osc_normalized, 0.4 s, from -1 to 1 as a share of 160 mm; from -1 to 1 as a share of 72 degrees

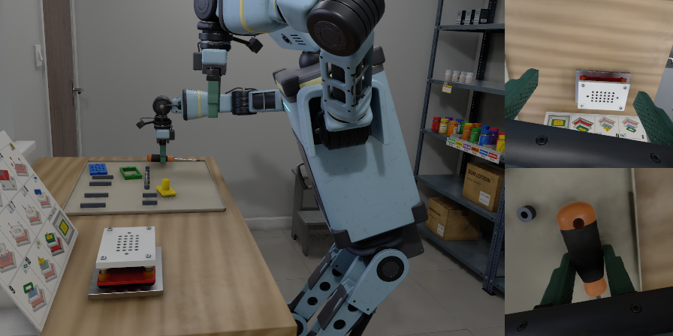R 567 -496 32, -1 0 -100, 17 -98 0, 32. L 337 276 350, 0 0 -100, -1 100 0, 110. Base. Camera 288 1273 491, -4 -96 -26, -100 3 5

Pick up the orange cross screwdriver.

[-0.058, 0.362, 0.339, 0.051, 0.002, 0.092, 0.73, 0.064, -0.010, 0.017, -0.058, 0.007, 0.302, -0.87, 0.001, -0.002, 0.000]
